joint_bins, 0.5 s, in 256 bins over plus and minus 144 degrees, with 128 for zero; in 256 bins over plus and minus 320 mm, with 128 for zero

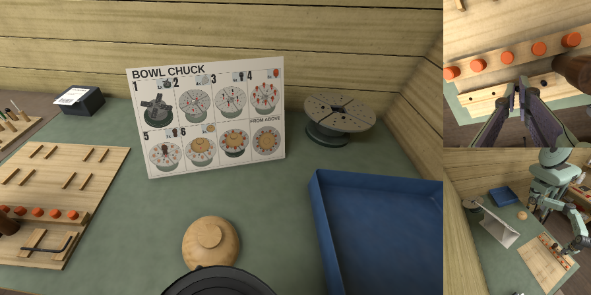R joints -107 100 85 75 81 97 53, 443 563 891, 1 0 -100, -37 -93 0, 6. Torso joints 599. Base. Head -2 45. Camera 237 -3 1331, 71 -2 -71, -3 -100 0

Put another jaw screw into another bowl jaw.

128 130 127 127 127 130 128 0 128 128 128 128 128 128
